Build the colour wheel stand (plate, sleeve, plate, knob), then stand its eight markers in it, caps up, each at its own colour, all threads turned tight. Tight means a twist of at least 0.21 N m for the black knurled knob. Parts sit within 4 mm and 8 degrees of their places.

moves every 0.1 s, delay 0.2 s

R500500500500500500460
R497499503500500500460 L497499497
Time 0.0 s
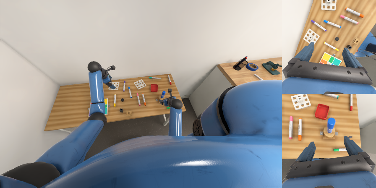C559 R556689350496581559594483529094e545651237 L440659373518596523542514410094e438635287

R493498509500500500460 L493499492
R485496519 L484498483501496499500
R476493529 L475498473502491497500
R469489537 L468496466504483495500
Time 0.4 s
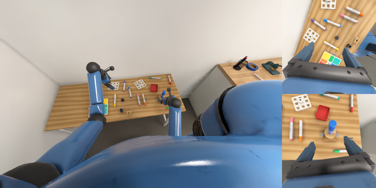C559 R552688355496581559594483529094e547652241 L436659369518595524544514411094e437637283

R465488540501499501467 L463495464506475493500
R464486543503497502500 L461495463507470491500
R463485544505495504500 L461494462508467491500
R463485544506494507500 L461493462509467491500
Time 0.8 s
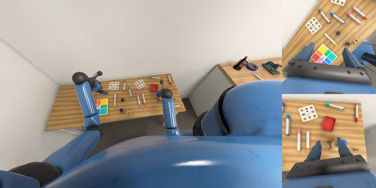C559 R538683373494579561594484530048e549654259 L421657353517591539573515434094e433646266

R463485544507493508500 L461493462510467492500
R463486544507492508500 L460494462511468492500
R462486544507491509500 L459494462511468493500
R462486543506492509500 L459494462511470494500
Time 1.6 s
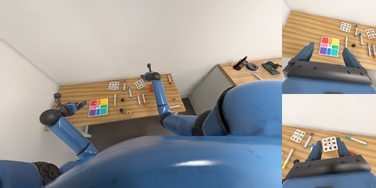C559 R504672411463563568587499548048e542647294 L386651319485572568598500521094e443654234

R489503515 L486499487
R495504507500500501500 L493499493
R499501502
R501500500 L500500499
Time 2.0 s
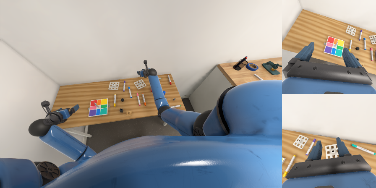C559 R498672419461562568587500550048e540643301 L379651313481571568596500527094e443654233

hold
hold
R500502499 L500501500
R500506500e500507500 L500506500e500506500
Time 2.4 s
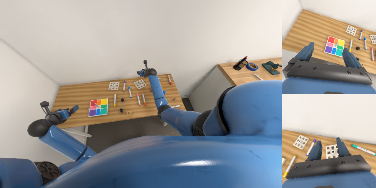C559 R498672419461562568587500550048e539643301 L379651312481571568596500527094e443654233

R500512500e500514500 L500512500e500514500
R500518500e500519500 L500518500e500519500
R500522500e500520500 L500522501e501520499
R500525500e500520499 L500525500e503520498
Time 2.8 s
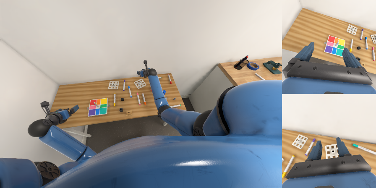C559 R498673419461562568587500550048e539643301 L379651313481571568596500527094e443654233

R500523500e500520499 L500522500e502520498
R500519499e500520500 L500519500e501520500
R500519499e500520500 L500519499e500520500
R500520500e500520500 L500520499e501520499
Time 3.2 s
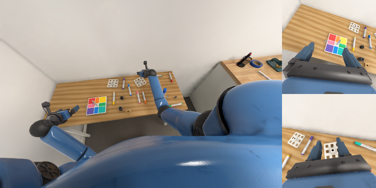C559 R498674419461562568587500550048e539642301 L379652313481571568596500527094e444653232

R500518500e500520500 L500519500e500520500
R500518500e500520500 L500519500e500520500
R501519500e500520500 L500519500e500520500
R501519500e500520500 L500519500e500520500
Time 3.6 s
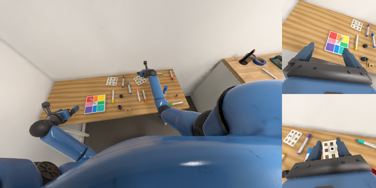C559 R498674419461562568587500550048e539642301 L379652313481571568596500527094e444653232

R500519500e500520500 L500519500e500520500
R500520500e500520500 L501519500e500520500
R500520500e500520500 L500519500e500520500
R500519500e500520500 L500520500e501520500
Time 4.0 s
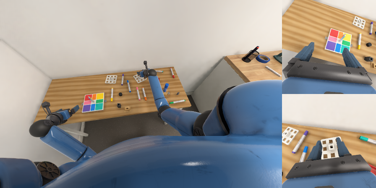C559 R498674419461562568587500550048e539644301 L379652313481571568596500527094e444654232

R500517500e500520500 L500518500e500520500
R500512500e500519500 L500512499e497520502
R500506500e500512500 L500505499e497512502
hold
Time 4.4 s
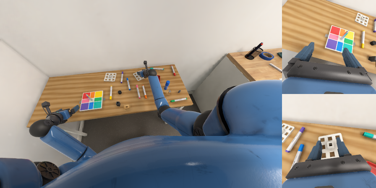C559 R498673419461562568587500550048e539644301 L379651312481571568596500527094e443654233

L500500500
R500500499
hold
hold
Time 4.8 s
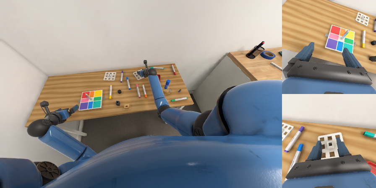C559 R498672419461562568587500550048e539643301 L379650313481571568596500527094e443654233

R500505501
R499511503
R498515505500499500500
R497516506
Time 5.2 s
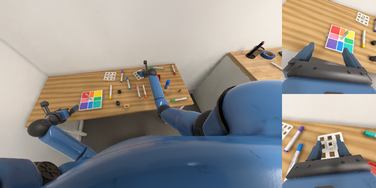C559 R498675420461562568587500550048e539643302 L379650313481571568596500526094e443654233

R497513506
R498508504
R499505501
hold
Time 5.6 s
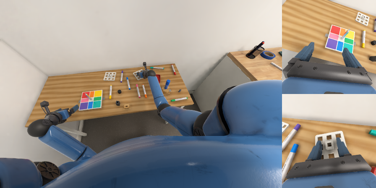C559 R497680422460562568586500550048e539642304 L379651312481571568596500527094e443654233

hold
R500499500500500500460
R500499500500500500460
R500500500500500500460
R500500500500500500460
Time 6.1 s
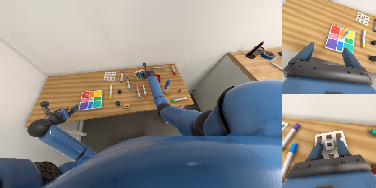C559 R497681422460562568586500550048e539642304 L379650313481571568596500527094e443654233

hold
hold
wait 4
R499493499
R495485496
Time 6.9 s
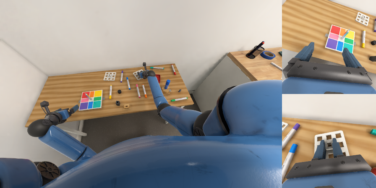C559 R497681422460562568586500550026e539642304 L379651313481571568596500527094e443654233

R483479487500498500500
R471477477500495500500
R462478469500489500500
R455479465500484500500
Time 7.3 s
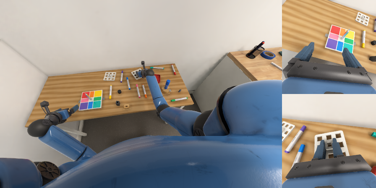C559 R489673416458562566585500553026e537643301 L379651312481571568596500527094e443654233

R452481463500480500500
R452482463500478500500
R452483462500477500500
R452483461500476501500
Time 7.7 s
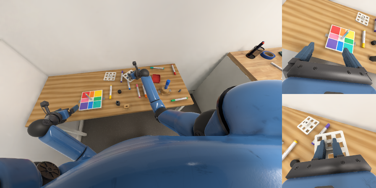C559 R469664400442562552567500575026e534644298 L379651313481571568596500527094e443654233

R453484461500476501500
R453485461500477500500
R453485460499477500500
R453485460499477500500
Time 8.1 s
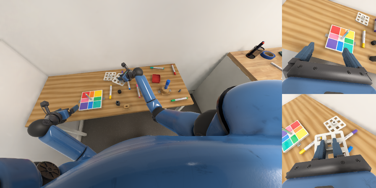C559 R448657383427562529537500593026e528643299 L379651313481571568596500527094e443654233

R454487460500477500500
R454487461500477500500
R455488461500480501500
R457489463500485501500
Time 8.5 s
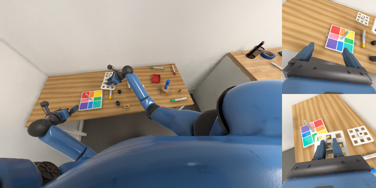C559 R427651365422562502502500600026e518637302 L379651313481571568596500527094e443654233

R463492468500490500500
R470495475500495500500
R480499483
R488500490
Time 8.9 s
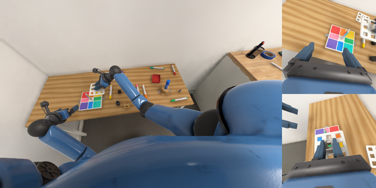C559 R411648351423562489486500599026e509633302 L379651313481571568596500527094e443654233

R494501495
hold
hold
hold
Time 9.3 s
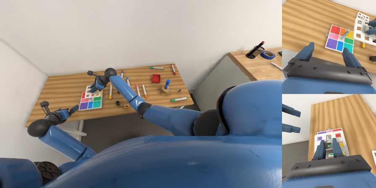C559 R407649348422562489486500599026e508633301 L379651313481571568596500527094e443654233

R495499500
R488499498
R478500496
R471501495
R471502496500500500500
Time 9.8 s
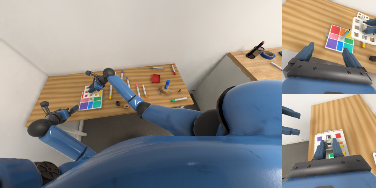C559 R403649348422562489486500599026e506632301 L379650313481571568596500527094e443654233

R477503496
R485504497500500500500
R493505499
R498507500
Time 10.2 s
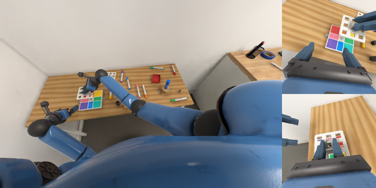C559 R391650346423562488485500599026e498625303 L379651313481571568596500527094e443654233

R500508500
R500509500
R500509500
R500509499
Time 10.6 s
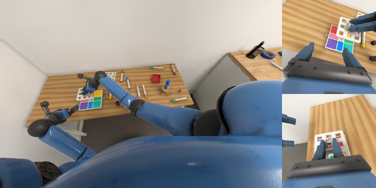C559 R390653346422562488485500599026e497625303 L379651313481571568596500527094e443654233

R500508500
R501508500
R500510500
R500509500
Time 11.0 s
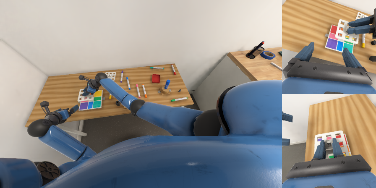C559 R390658346423562488485500599026e497625302 L379650313481571568596500527094e443654233

R500508500
R500510499
R500511500
R500516500
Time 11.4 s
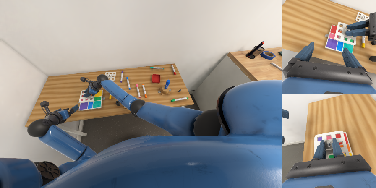C559 R390662346423562488485501599026e498625302 L379651313481571568596500527094e443654233

R500521500
R500523500
R500521500
R500516499
